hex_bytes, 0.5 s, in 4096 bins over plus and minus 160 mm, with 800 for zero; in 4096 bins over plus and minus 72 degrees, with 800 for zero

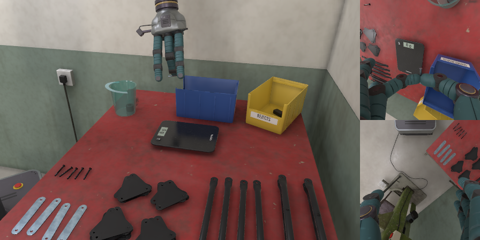R -412 147 291, 0 100 0, 85 0 53, 202, tips 0 -119 232, 37 116 235, 0 116 235, -37 116 235. L -17 381 1013, 12 91 -40, 12 38 92, 0, tips 0 15 208, 37 -131 229, 0 -9 210, -37 -132 229. Camera 564, 0 49 87, 100 -1 0

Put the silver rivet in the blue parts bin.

7FE7F980080080080000080080080080080080080080080080080080033993287F8425DF512FFF800800800800800800800800800800800800
